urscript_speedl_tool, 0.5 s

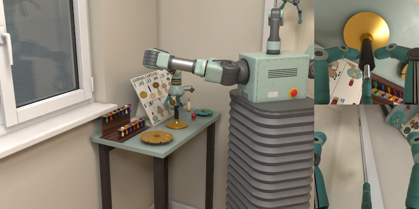R 647 114 1975, -10 91 41, -84 -30 46, 142, tips 0 -82 147, 71 41 147, -71 41 147. L 100 633 2061, 0 100 -1, 55 -1 -84, 28, tips 0 23 132, 18 -11 133, -19 -11 132. Base. Camera 729, 0 28 96, 100 2 0

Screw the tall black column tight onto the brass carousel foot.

speedl(in_tool([0.000, 0.001, 0.000, 0.00, 0.00, 0.00]), a=5) # right
rq_move(0) # right
set_thumb([0.000, 0.000, 0.000]) # right
set_index([0.000, 0.000, 0.000]) # right
set_middle([0.000, 0.000, 0.000]) # right
speedl(in_tool([-0.001, 0.000, -0.001, 0.00, 0.00, -2.09]), a=5) # left
rq_move(197) # left
set_thumb([0.000, 0.000, 0.000]) # left
set_index([0.005, -0.002, 0.000]) # left
set_middle([-0.002, -0.001, 0.000]) # left
set_base([0.000, 0.000, 0.000])
